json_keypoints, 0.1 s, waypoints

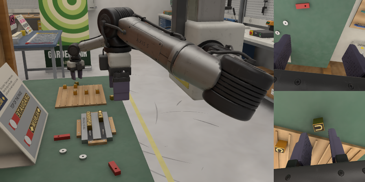R 519 -658 58, 0 -1 -100, -88 -48 0, 33. L 380 330 310, 0 0 -100, 0 100 0, 94. Base. Camera 464 1016 551, -18 -92 -34, -98 19 0
{"right": {"points": [519.2, -657.4, 178.3, 542.6, -645.6, 58.3, 495.9, -670.8, 58.4]}, "left": {"points": [379.9, 330.4, 430.0, 379.8, 387.3, 310.0, 379.9, 273.3, 310.0]}, "base": [0.0, 0.0, 0.000]}

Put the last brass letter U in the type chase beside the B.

{"right": {"points": [518.7, -655.0, 150.8, 542.1, -643.2, 30.7, 495.4, -668.4, 30.9]}, "left": {"points": [380.1, 330.4, 430.2, 380.0, 387.4, 310.2, 380.1, 273.4, 310.2]}, "base": [0.7, 0.0, 0.000]}
